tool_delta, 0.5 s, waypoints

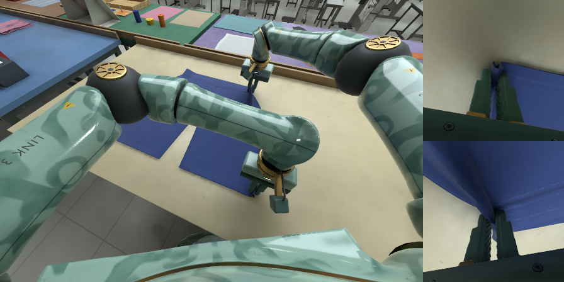R 178 405 536, 4 99 13, -92 -1 40, 8. L 122 405 101, -6 99 -15, -92 0 40, 8. Base. Head -6 57. Camera 421, 0 84 54, 100 0 0

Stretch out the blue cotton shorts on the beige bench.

R500502504500500500499 L499503503500501500498 B500500500
